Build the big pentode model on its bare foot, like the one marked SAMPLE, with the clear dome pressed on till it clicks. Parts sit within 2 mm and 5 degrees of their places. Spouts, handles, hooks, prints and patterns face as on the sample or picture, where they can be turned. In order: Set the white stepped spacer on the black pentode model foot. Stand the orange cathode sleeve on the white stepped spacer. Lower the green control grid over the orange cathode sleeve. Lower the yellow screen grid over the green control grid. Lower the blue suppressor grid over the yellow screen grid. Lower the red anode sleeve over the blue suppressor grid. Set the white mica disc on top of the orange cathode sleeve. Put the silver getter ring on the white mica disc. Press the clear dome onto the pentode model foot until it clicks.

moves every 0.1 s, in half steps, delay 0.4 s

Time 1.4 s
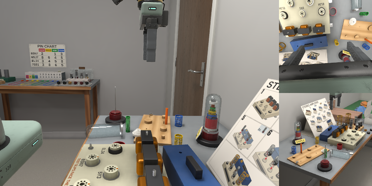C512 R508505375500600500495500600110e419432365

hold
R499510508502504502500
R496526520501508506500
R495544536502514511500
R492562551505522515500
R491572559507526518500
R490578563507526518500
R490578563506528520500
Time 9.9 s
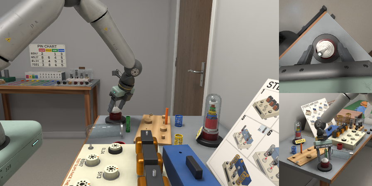C512 R473567461462588528560500580062e446455399

R588472478500500500469
R594476477
R597478480
R599478482
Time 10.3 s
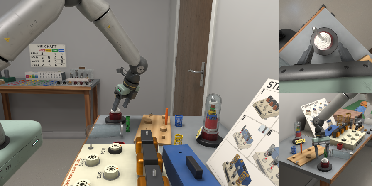C512 R480564458462588528560500580062e447455397

R599480484
R597480484
R593484483
R588490486
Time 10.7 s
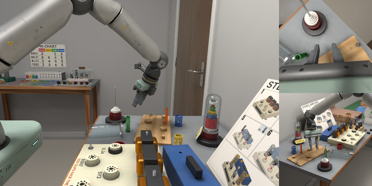C512 R502558453462588528560500580031e455461395

R571498489
R546508492
R523508496
R510506500
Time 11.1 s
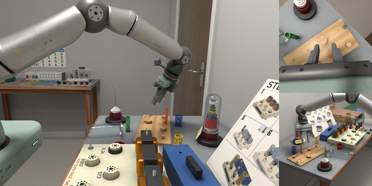C512 R523554450462588528560501580031e466474395

hold
hold
hold
R502522500
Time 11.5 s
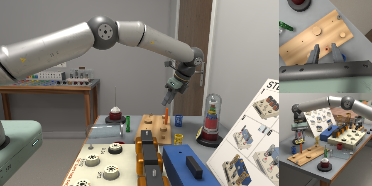C512 R532555448462588528560500580031e473486395

R502542502
R502546502
R500534500
R500518500
hold
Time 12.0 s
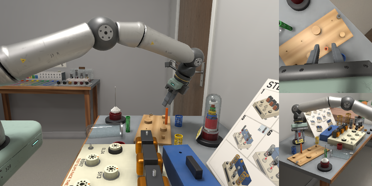C512 R532557448463588528560500580031e473487395

R500500500
R500500500500500500477
hold
R500500500
